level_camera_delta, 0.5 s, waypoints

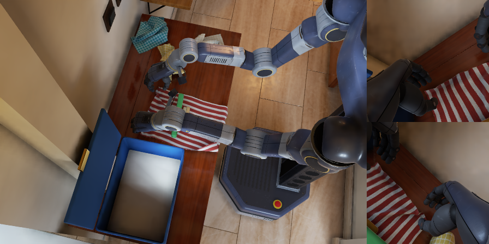R -77 1171 619, -1 99 -11, -100 -2 -6, 32, tips 15 25 124, 21 71 126, 4 72 125, -13 73 122, -28 75 109. L -116 1170 461, 1 99 10, 97 1 -23, 35, tips 15 -22 124, 21 -72 125, 4 -72 125, -12 -73 122, -28 -75 109. Base. Camera 1233, 2 93 37, 100 -2 0

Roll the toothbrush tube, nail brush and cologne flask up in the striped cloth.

R483513496496505498504t500497501i500501500m500500500r500500500l500500500 L480512505504500498501t500500500i500500500m500500500r500500500l500500500 B500500500
